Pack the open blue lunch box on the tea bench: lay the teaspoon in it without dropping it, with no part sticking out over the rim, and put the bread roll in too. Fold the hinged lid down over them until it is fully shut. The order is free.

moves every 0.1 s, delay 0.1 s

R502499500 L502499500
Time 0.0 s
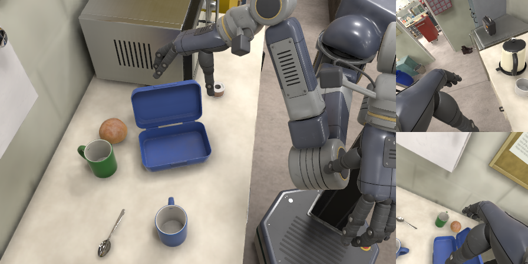C553 R492628378479597488406483528096t515488623i521606624m504606625r487607622l472604602e557637334 L554622308479598499496500600096t515512623i521394624m504394625r487393622l472396602e597635367

Rm500498500
Ri498500500m500481499r500489501l500498501
Ri496500500m500456485r500458494l502476507
Ri495500500m502444462r502436467l506446496
Rm502458456r503448447l507438468
Ri498500500m502482468r502476456l504462454
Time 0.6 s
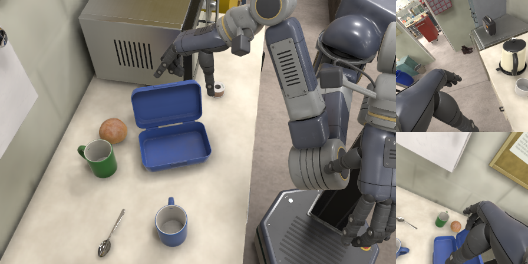C553 R492628378479597488406483528073t515488623i516605624m505548592r489543592l477551598e557637334 L554622308479598499496500600096t515512623i521394624m504394625r487393622l472396602e597635367

Rm501496486l502488462
Rm500499494l500500484
Rt500501500i500499500m500500496r500501495l501500494
R499500499500500501500t500509501i500491501m500500497
R496500495500500502500t500513501i500488501
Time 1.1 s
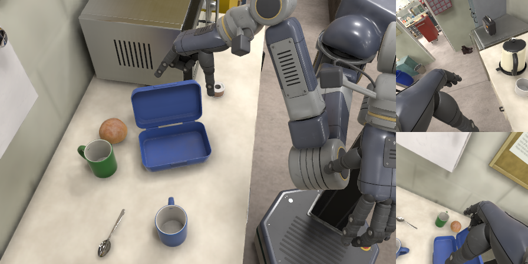C553 R492628378478597488406483528068t515490624i516602625m506544575r490540567l479539560e557637334 L554622308479598499496500600096t515512623i521394624m504394625r487393622l472396602e597635367

R490505490501501505500t500514499i499485495
R484512485502502508500t500512493i500486489
R480523482502503512500t500513486i501486483 L502500500
R478533481502504515500t500511485i501489488
R480540483502505517500t501512489i501490494
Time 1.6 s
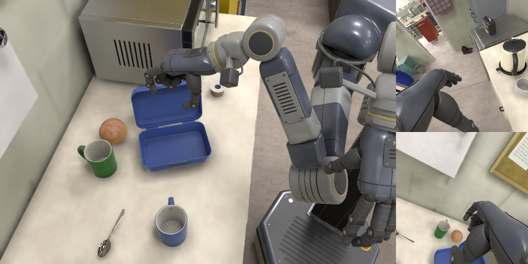C553 R481638369461592493412466532033t516513612i516578609m506544575r490540566l479539559e562658335 L554622308480598499496500600096t515512623i521394624m504394625r487393622l472396602e597635367

R482544486502505518500t502512494i501490498
R484546488502505516500i500494499e531571534
R485548489502504514500t500503499i500496500e529560540
R485548489501503510500i500498500
R484548489499502506500
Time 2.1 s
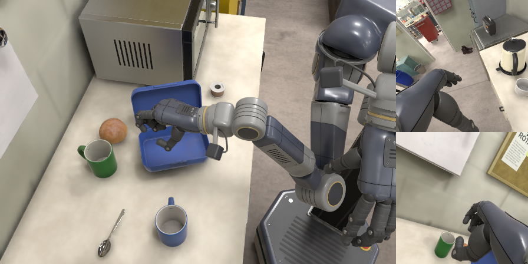C553 R470664363438578500427442537018t517523606i517568608m506544575r490540566l479539559e577694353 L555622308479598499496500600096t515512623i521394624m504394625r487393622l472396602e597635368

R483547488497500501500t500503500
R482546487496499496500t500501499i500497499m500500499
R480544486495498492500t501506498i501493497m500500497r500500497l500501498
R479541484493496488500t500501500i500498500m500500499r500500499l500501500
R479537483493495485500t501501501i500503501m500500501r500500501l500500501
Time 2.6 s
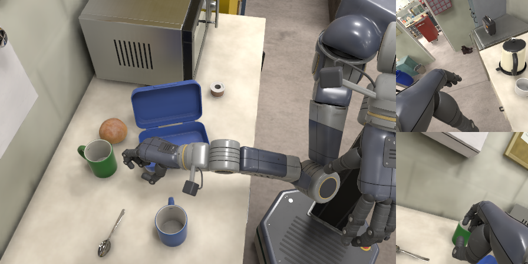C553 R459690354446584491421453539011t517527605i518563606m506544572r490540565l479539558e576698359 L555622308479598499496500600096t515512623i521394624m504394625r487393622l472396602e597635367

R480533481493494485500t500499501r500500501e477482483
R480530480493494485500
R480527479493493484500
R481528481494493485500
R483533483494494485500
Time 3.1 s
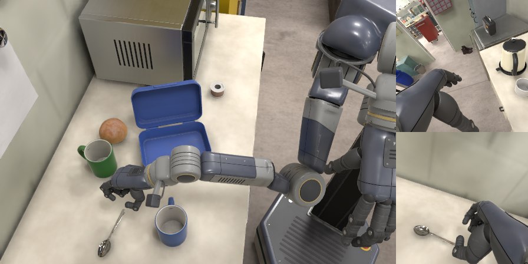C553 R448708343475594475407484533015t517526606i518568608m506544574r490540566l479539560e561688352 L554622308479598499496500600096t515512623i521394624m504394625r487393622l472396602e597635368

R488534487495495488500
R493530492497496492500
R497523496498498496500
R500515499
R502508500
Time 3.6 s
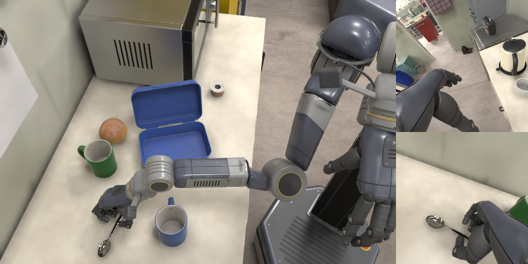C553 R444724338490594468404499528015t517526606i518568608m506544574r490540566l479539560e553686354 L554622308479598499496500600096t515512623i521394624m504394625r487393622l472396602e597635368

hold
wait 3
R501498501
R502497501
hold
R502498500
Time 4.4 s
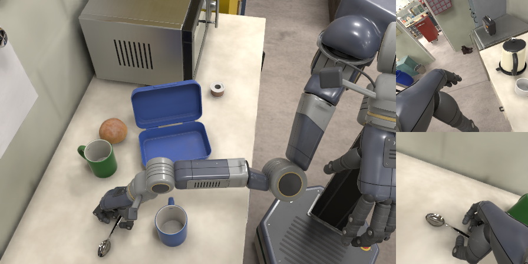C553 R445724338490594469404499528015t517526606i518568608m506544574r490540566l479539560e553686354 L554622308479598499496500600096t515512623i521394624m504394625r487393622l472396602e597635368

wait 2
R501500500
R501502500
R501504500
R501505500500501500500
R501504501
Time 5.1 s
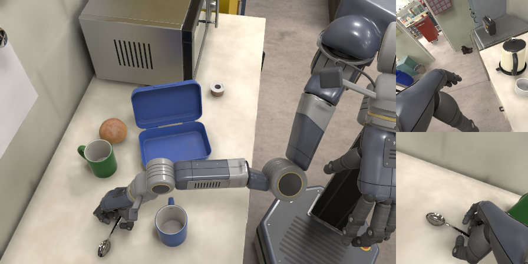C553 R445726338490594469404499528015t517526606i518568608m506544574r490540566l479539560e553687354 L555622308479598499496500600096t515512623i521394624m504394625r487393622l472396602e597635368

R501504501
R501505500
R502505500
R502504501
R501499500
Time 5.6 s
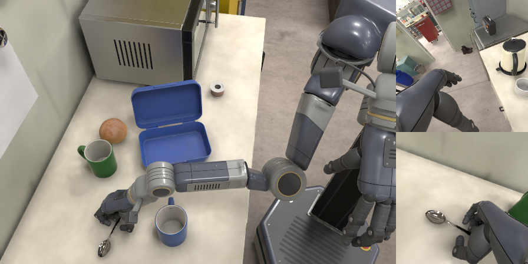C553 R445728338490594469404499529014t517526606i518568608m506544574r490540566l479539560e553687355 L555622308479598499496500600096t515512623i521394624m504394625r487393622l472396602e597635368

hold
hold
Rt500500501
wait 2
R502499501t500501500i500498500
Rt500505500i500495500
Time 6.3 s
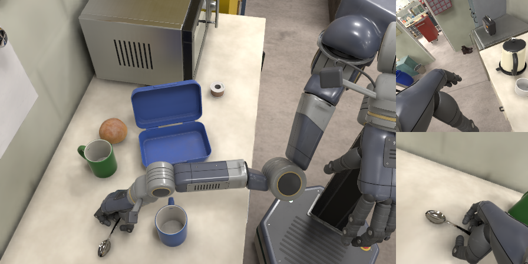C553 R444728338490594469404499529014t517527607i518568608m506544574r490540566l479539560e553687355 L555622308479598499496500600096t515512623i521394624m504394625r487393622l472396602e597635367

hold
Ri500495500
R501499500t500502500i500495500
Ri501495500
Rt500502500i501495500
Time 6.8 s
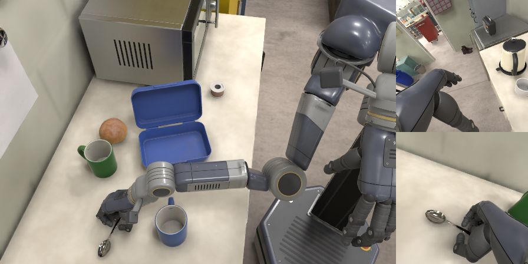C553 R445728338490594469404499529005t517532606i518560608m506544574r490540566l479539560e553687355 L555622308479598499496500600096t515512623i521394624m504394625r487393622l472396602e597635368

Rt500503500i501495500
Rt500503500i500495500
Rt500503500i500495500
Rt500503500i500495500
Rt500499499i500499499
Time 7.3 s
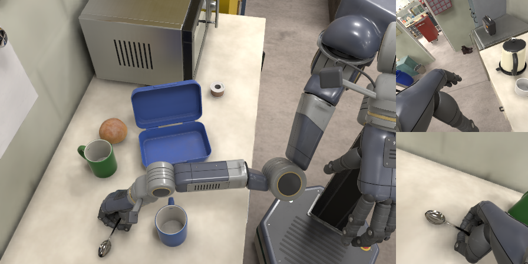C553 R444728338490594469404499529000t517535607i519554609m506544574r490540566l479539560e553687355 L555622308479598499496500600096t515512623i521394624m504394625r487393622l472396602e597635368

Rt501503498i501496497m500500499r500500499l500500499
R501500500t501507496i502493495m500500497r500500497l501500497
R501500500t501509495i502492495
R502500501t501509496i501492496m500500497r500500497l501501497
R502501501m500500497r500500497l501501497
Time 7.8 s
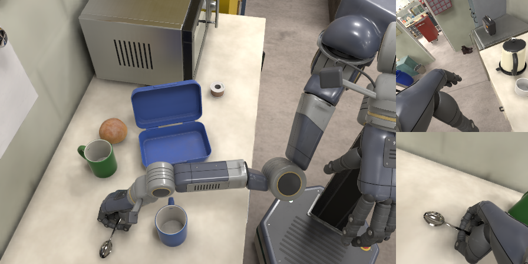C553 R444728338490594469404499529000t518536605i520552607m506544571r490540563l479539557e553687355 L555622308479598499496500600096t515512623i521394624m504394625r487393622l472396602e597635368

Rm500500497
R501502500501500499500m500500497r500500497l500500498
hold
R502502500500500500500m500500497r500501497l500500498
hold
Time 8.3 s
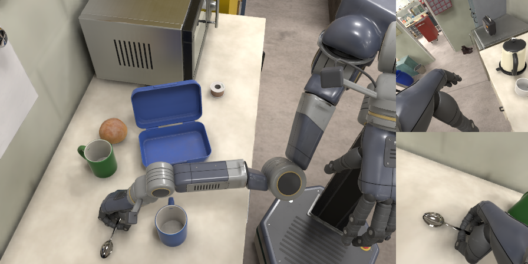C553 R444728338490595469404499529000t518536605i519552607m506544567r490540559l479540553e553687355 L555622308479598499496500600096t515512623i521394624m504394625r487393622l472396602e597635367

Rm500500497r500501498l500501498
R501499500
R501497500m500501498r500501498
R502496501
R503490502t501505498i501495497r499502499l500501500
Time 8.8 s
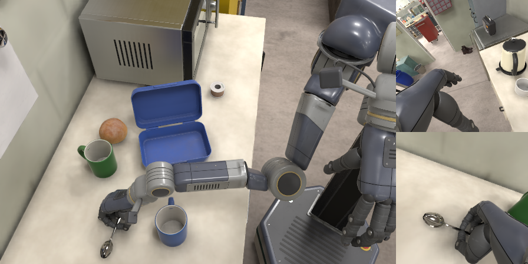C553 R444728338490595469404500529000t517536606i519552607m506545563r490542556l478541551e553687355 L554622308480598499496500600096t515512623i521394624m504394625r487393622l472396602e597635367

R504484504t501502499i500498499m500500502r499501501l500500501
R506479510497501501500t501503499m500499503r500500503l501500502
R510476519494504501500m500499504r500499503l501499503
R515477529490506502500t500504498i500498499r500499503
R519480539487508503500m500500502
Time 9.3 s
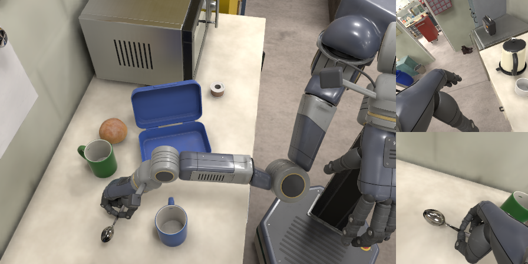C553 R449716348485590459407501536000t518536606i519551607m507543567r490542560l479540554e557689354 L555622308479598499496500600096t515512623i521394624m504394625r487393622l472396602e597635368

R523483545487510504500e517513505
R525486548488512504500e519514506
R527487547491513504500e519513507
R529488546495513502500e518511506
R530487544500514500500e515506503
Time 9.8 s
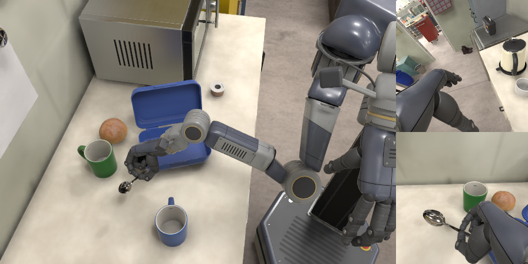C553 R461709371470581450416502554000t517536606i519551607m507544568r490542560l479540555e567696358 L555622308480598499496500600096t515512623i521394624m504394625r487393622l472396602e597635367

R531486542504514497500
R532488540508514494500
R532490539510513492500
R529497535509511493500
R523507528507508494500
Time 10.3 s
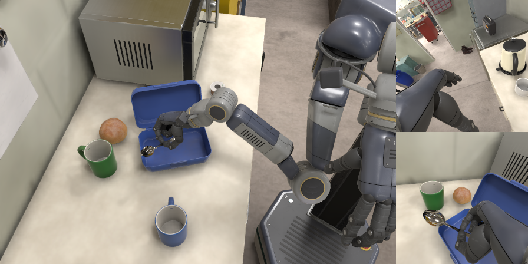C553 R478704394467589469432500573000t517536606i519551607m507544568r490542560l479540555e572698358 L555622308479598499496500600096t515512623i521394624m504394625r487393622l472396602e597635367

R515512517505505495500
R507512508503503497500
R503508502
Rt501505498i500498500m500500501r500500501l500500501
R501499500
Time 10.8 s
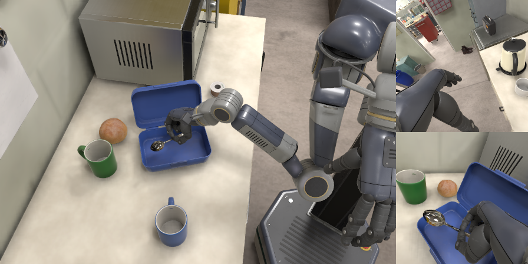C553 R481709399470592475436500577000t517537606i519551607m507544568r490541561l479540555e576700361 L554622308480598499496500600096t515512623i521394624m504394625r487393622l472396602e597635367

hold
hold
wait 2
R501500499
hold
hold
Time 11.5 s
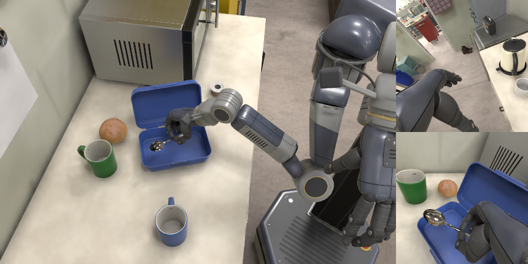C553 R481709399470592475436500577000t518537607i519552608m507543568r490542561l478540556e576700361 L555622308479598499496500600096t515512623i521394624m504394625r487393622l472396602e597635367

R501502501
R501506501501500499500
R500513501502500498500
R500518502502500498500
R500519502502499498500e505504504
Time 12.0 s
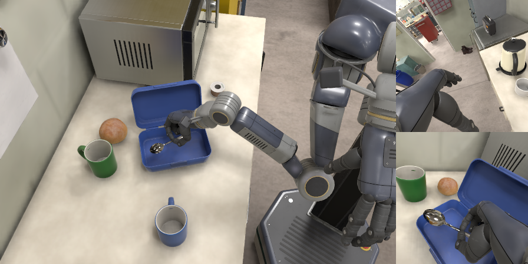C553 R481714399472593477436500577000t518537607i519552608m507543568r490542561l478540556e577702363 L555622308479598499496500600096t515512623i521394624m504394625r487393622l472396602e597635367

R499518502502499498500
R500515501502500498500
R500512501
R500511501501500499500
R501510502501499499500
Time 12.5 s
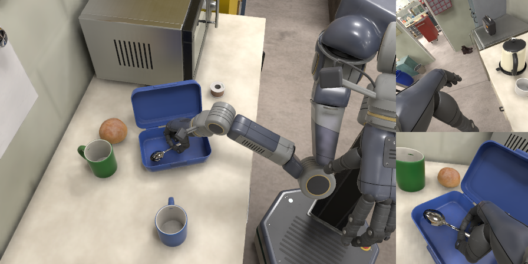C553 R480723400475595480435499576000t518537607i519552608m507543568r490542561l478540556e579703365 L555622308479598499496500600096t515512623i521394624m504394625r487393622l472396602e597635367

R501508501501499499500
R501506500501500499500t501504497
R501503500m500500499r500500499l501500499
Rm500501498r500500498l501500498
hold
